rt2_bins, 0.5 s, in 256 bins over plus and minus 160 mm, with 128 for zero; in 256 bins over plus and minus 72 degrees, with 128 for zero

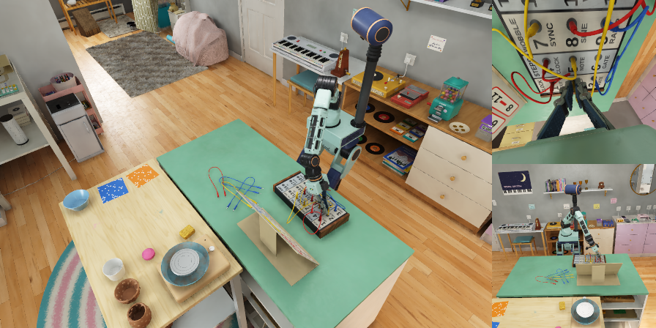R 458 407 89, -7 42 -90, -99 -16 0, 7. Base. Camera 1296 1012 1342, -40 -61 -68, -81 59 -6

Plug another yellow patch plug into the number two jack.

0 128 128 122 128 128 128 255 128 128 128
